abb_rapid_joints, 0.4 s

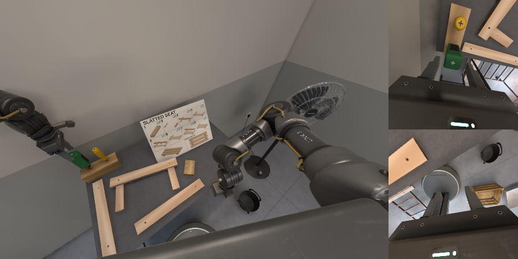R joints 74 21 -121 128 -68 -34 3, 297 -178 82, 0 0 -100, 18 -98 0, 54. L joints 101 52 -121 76 -70 12 50, 549 507 239, 0 0 -100, -90 -43 0, 61. Torso joints 894. Base. Camera 127 -14 768, 66 -12 -74, -17 -98 0
T_ROB_R: MoveAbsJ [73.9,21.2,-121.3,127.5,-68.2,-33.8,3.2], vmax, fine, tool0;
T_ROB_R: g_MoveTo 54.3;
T_ROB_L: MoveAbsJ [101.2,51.7,-120.7,75.8,-70.3,12.1,49.9], vmax, fine, tool0;
T_ROB_L: g_MoveTo 61.5;
Set_torso [893.8];
Set_base [0.0,0.0,0.0];

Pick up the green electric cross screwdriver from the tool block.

T_ROB_R: MoveAbsJ [73.7,21.2,-121.3,127.2,-68.0,-34.0,2.8], vmax, fine, tool0;
T_ROB_L: MoveAbsJ [93.5,49.9,-122.2,72.3,-62.3,10.7,50.0], vmax, fine, tool0;
Set_torso [895.7];
Set_base [0.1,0.0,0.0];
